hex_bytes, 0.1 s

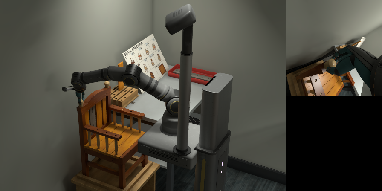R -346 1256 2268, 0 100 0, 3 0 100, 23, tips 13 21 105, 18 58 105, 3 56 105. Base. Camera 1782, 0 47 88, 100 0 0

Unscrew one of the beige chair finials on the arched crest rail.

8007FE80680B80D57AE51800800800800800800800800800800800800
